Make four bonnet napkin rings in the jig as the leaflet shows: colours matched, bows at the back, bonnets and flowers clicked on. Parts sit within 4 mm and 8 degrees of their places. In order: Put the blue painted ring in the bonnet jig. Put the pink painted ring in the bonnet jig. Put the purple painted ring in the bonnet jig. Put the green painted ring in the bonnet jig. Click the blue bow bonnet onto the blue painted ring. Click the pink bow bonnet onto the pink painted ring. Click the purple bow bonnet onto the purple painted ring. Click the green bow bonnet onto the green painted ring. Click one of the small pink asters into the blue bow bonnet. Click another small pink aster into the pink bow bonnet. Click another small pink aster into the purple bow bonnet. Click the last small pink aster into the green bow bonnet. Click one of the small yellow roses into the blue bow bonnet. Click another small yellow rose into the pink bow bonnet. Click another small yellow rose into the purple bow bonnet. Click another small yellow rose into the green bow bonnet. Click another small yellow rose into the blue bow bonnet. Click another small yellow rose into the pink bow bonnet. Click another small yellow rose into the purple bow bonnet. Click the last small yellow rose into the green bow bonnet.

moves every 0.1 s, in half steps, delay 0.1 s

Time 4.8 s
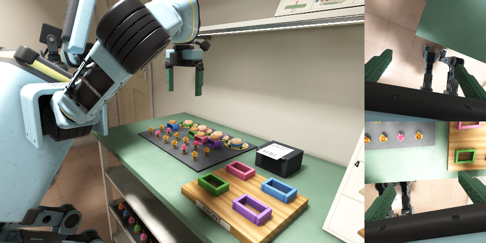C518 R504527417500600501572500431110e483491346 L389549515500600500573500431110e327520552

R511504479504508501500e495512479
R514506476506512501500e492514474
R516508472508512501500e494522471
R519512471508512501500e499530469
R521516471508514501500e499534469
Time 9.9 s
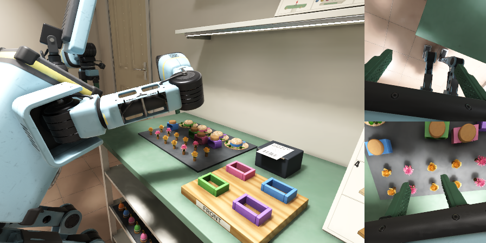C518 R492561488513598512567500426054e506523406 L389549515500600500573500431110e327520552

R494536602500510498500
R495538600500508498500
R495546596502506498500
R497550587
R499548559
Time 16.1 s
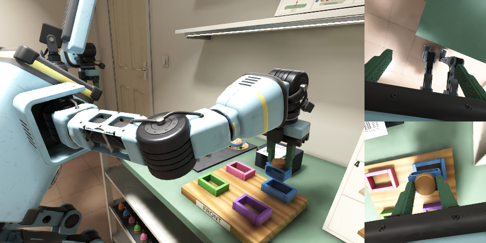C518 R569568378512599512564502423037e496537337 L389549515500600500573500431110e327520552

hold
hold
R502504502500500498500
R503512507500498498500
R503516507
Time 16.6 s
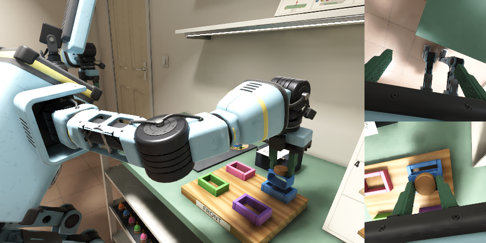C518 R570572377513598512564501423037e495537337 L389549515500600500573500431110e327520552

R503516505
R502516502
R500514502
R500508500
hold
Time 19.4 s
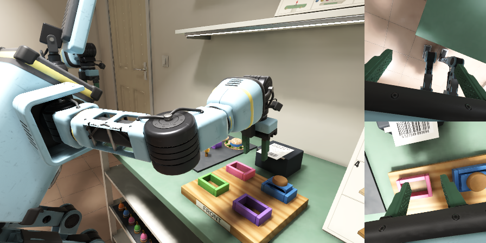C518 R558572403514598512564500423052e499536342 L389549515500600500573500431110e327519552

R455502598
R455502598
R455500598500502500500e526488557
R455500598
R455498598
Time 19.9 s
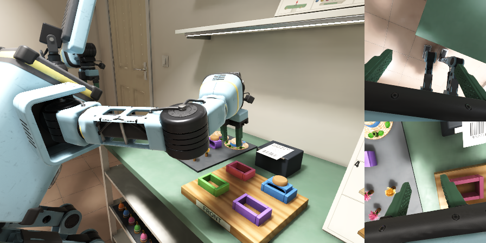C518 R546573430514598512563500422052e505535355 L389549515500600500573500431110e327520552

R455500598500500502500
R455500598
R456502599e512490577
R456504599502502500500e508484580
R457506595
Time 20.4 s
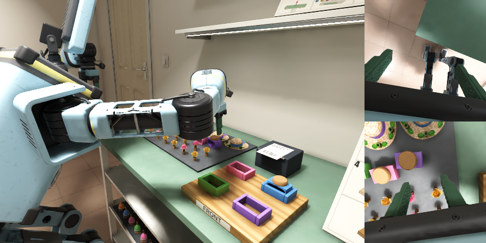C518 R533573456514598511563500422052e510532375 L389549515500600500573500431110e327520552

R458512587
R470520564500500500500
R482522540
R493514517
hold
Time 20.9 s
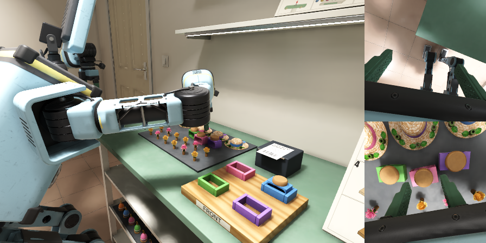C518 R524576476514598511562500421052e510532393 L389549515500600500573500431110e326519552

R500500500
hold
R500504500
R502516498500496500500
R504530499500492498500
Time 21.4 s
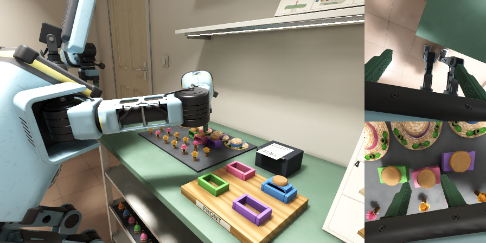C518 R524578476514598512562500422052e510533393 L389549515500600500573500431110e326519552

R502534498
R500528500
R500516500500498500500
hold
hold
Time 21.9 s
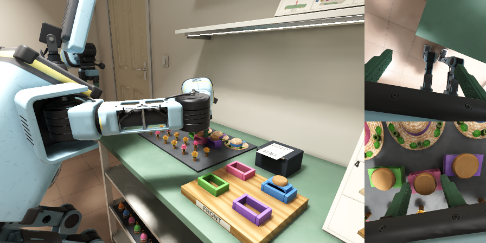C518 R524584476514598512565500424052e510536392 L389549515500600500573500431110e326519552

R500498500500500500460
R500498500500500500460
R500500500500500500460
R500500500500500500490
R500500500500500500490
R500500500500500500490
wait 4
R500476500
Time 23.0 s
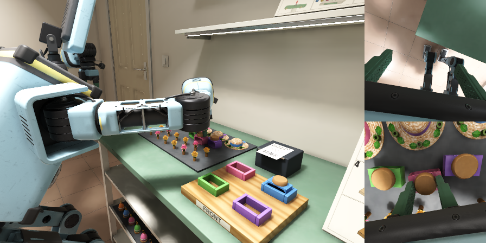C518 R524584476514598512565500424037e510536392 L389549515500600500573500431110e326519552

R501452496
R507428481e498464484
R514418460
R522428435
R530452413
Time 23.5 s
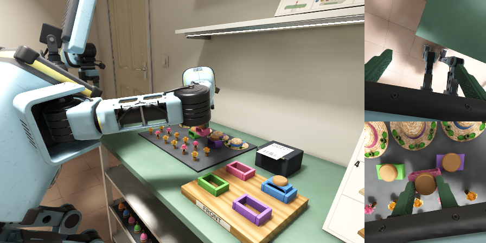C518 R526570472514598512565500424037e510530389 L389549515500600500573500431110e327520552

R536476400
R536490396
R536498396e483506412
R536500396
R536498396
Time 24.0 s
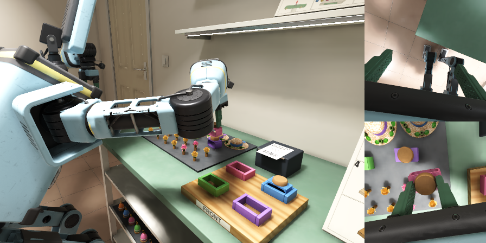C518 R535564446514598512565500424037e508530367 L389549515500600500573500431110e326520552

R537500394
R536502396
R536506396500498500500
R534516400
R530526410
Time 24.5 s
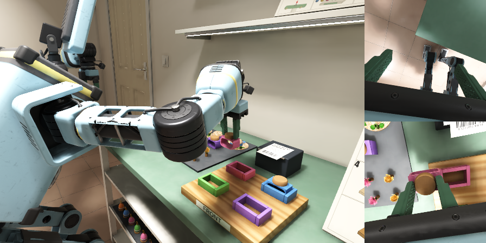C518 R545564418514598513566500425037e501534347 L389549515500600500573500431110e326519552

R522534439
R511534469
R504522488498500500500
hold
R500500500
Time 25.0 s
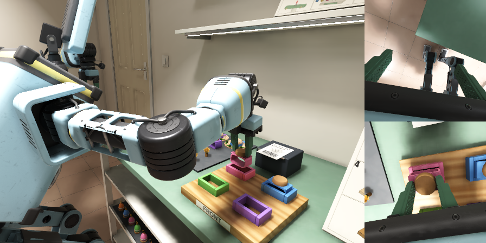C518 R550572404513598512566500425037e496537338 L389549515500600500573500431110e326519552

hold
R500502502
R500508500500502500500
R500516498
R501520496
R500518498
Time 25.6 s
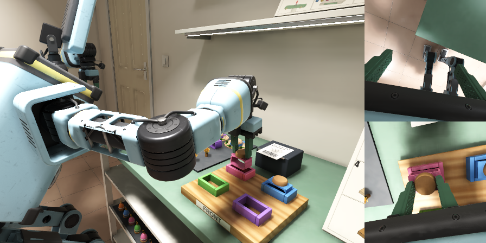C518 R550573403514598512565500424037e496537338 L389549515500600500573500431110e327519552

R500510500
hold
hold
hold
R500510500
R500518500
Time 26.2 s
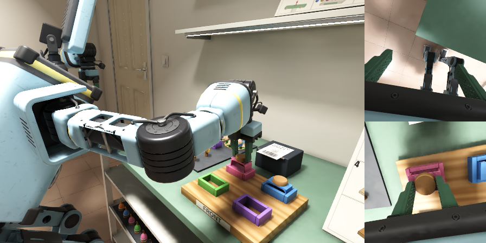C518 R550576403514598512565500424037e496538337 L389549515500600500573500431110e327519552

R500522500
R500518500
R498510500
R498504500500500500515
hold
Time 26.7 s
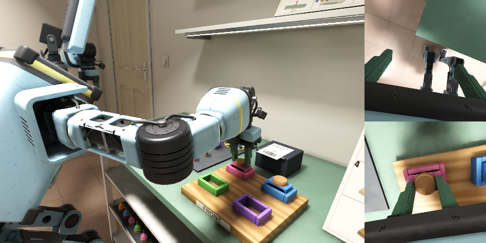C518 R550580403514598512565500424037e495538336 L389549515500600500573500431110e327519552

hold
hold
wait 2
R501480508
R499460522
R491460555500502500500
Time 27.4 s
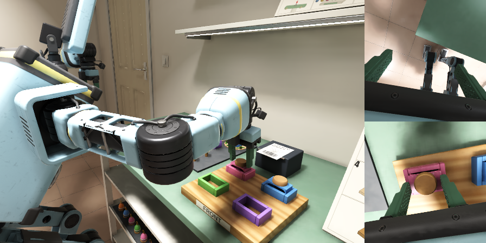C518 R550579404513598512565500424052e496538337 L389549515500600500573500431110e327519552

R485474587500502500503e534482556 Le498500500
R482486604500502500500
R481492608500504500500
R479500608
R481502608500502500500
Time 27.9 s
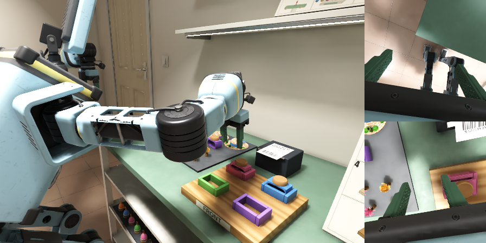C518 R546572426514598511564500423055e504534352 L389549515500600500573500431110e326519552

R481502608500502500500
R479504608500504500500e521488590
R480506606e513488587
R483512597e508494580
R487520571
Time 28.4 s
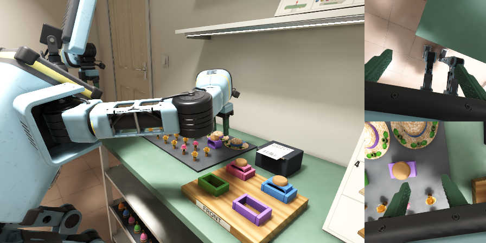C518 R540573455514598510562500421055e510532376 L389549515500600500573500431110e327519552

R491526543
R497516520
hold
hold
hold
hold
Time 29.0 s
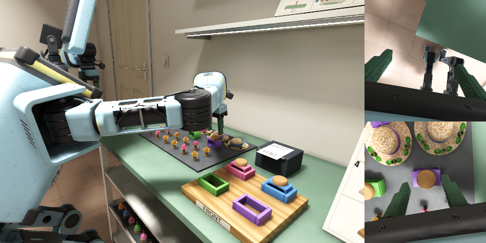C518 R538577466514598511562500421055e510533386 L389549515500600500573500431110e327520552

R500514498500496498500
R500528498500490498500
R502534498
R502528500
R500518500
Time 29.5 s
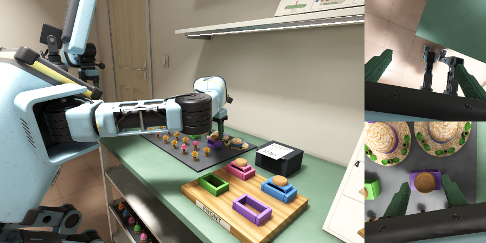C518 R538583466514598512565500424055e511535385 L389549515500600500573500431110e327520552

hold
hold
R500498500502500500460
R500500500500500500460
R500500500500500500460
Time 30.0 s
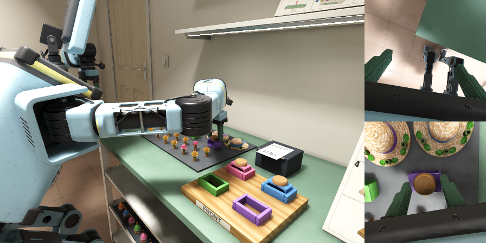C518 R538584466514598512565500424044e511536384 L389549515500600500573500431110e326520552

R500500500500500500462
hold
hold
R500478500
R501454496
R501428482
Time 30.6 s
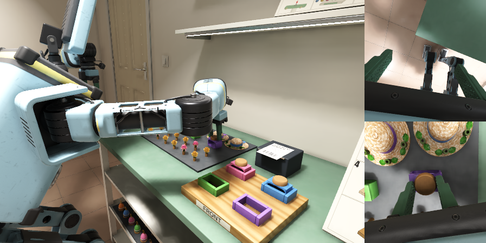C518 R538582466514598512565500424037e511535384 L389549515500600500573500431110e326520552

R502420464e496466473
R504428438500498500500
R505448414500496502500
R505472400500496502500
R506486396500496500500
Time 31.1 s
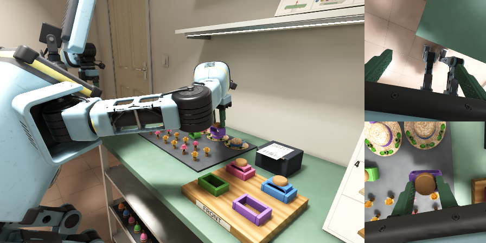C518 R539565453514598512566500425037e509529374 L389549515500600500573500431110e326519552

R506496394500496500500
R506498394500496502500
R504500393
R504500393498496500500
R506500394500496500500
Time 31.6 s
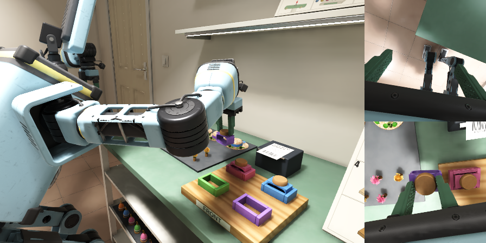C518 R541563424513598513569501427037e503533350 L389549515500600500573500431110e326519552

R506500394500496500500
R506500394500496502500
R506498394500496502500
R506500394500496500500
R507500392e457520451
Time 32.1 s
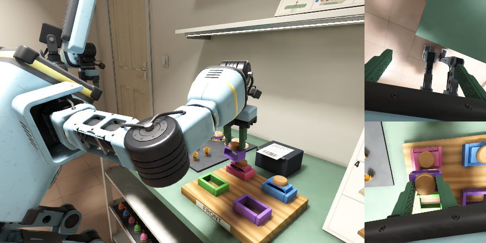C518 R543563395512598514572501430037e491537331 L389549515500600500573500431110e326519552

R507502392498496500500e458520457
R506506394e459518461
R505516400500498500500e461516466
R504528410500498500500e462516470
R503534440e471512477
